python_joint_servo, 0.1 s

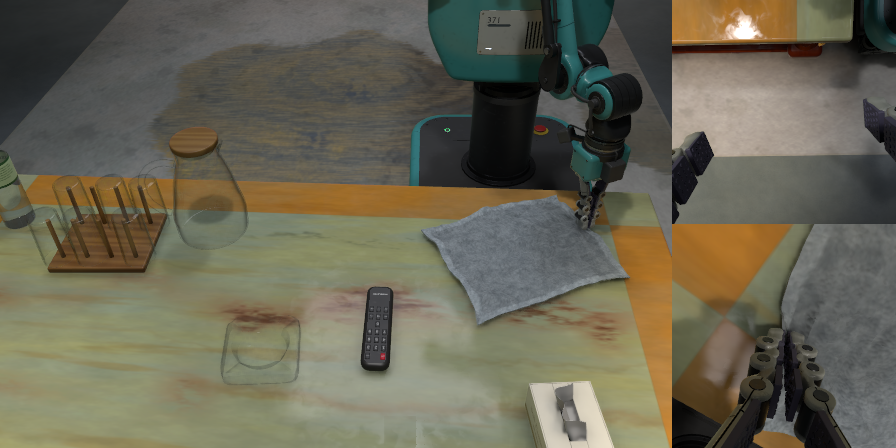R joints -29 75 158 0 90 4, 521 100 29, 0 0 -100, 43 -90 0, 2. L joints 27 40 140 15 94 -107, 521 358 273, 5 -26 -96, -99 -17 0, 116. Torso joints 9. Camera 1517 -211 845, -76 -12 -64, -11 99 -7
right.servo_j([-0.514, 1.314, 2.763, 0.003, 1.571, 0.072])
right.gripper.move(0.002)
left.servo_j([0.475, 0.691, 2.448, 0.255, 1.642, -1.866])
left.gripper.move(0.116)
torso.move(0.009)

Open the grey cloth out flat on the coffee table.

right.servo_j([-0.518, 1.312, 2.763, -0.005, 1.567, 0.075])
right.gripper.move(0.030)
